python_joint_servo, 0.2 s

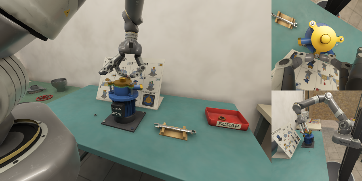R joints 21 42 61 95 -62 97 -116, 521 179 202, -24 -10 -97, -69 71 10, 13, tips 0 -20 158, 30 125 157, 0 17 160, -30 124 158. Torso joints 731. Camera 104 -285 371, 66 66 -36, 70 -71 -2
arm.servo_j([0.365, 0.733, 1.067, 1.653, -1.077, 1.691, -2.031])
arm.gripper.move(0.013)
arm.move_thumb(0.000, -0.020, 0.158)
arm.move_index(0.030, 0.125, 0.157)
arm.move_middle(0.000, 0.017, 0.160)
arm.move_ring(-0.030, 0.124, 0.158)
torso.move(0.731)

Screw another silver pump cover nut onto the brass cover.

arm.servo_j([0.364, 0.733, 1.066, 1.653, -1.077, 1.691, -2.027])
arm.gripper.move(0.004)
arm.move_thumb(0.000, -0.015, 0.158)
arm.move_middle(0.000, 0.012, 0.160)
arm.move_ring(-0.030, 0.125, 0.157)
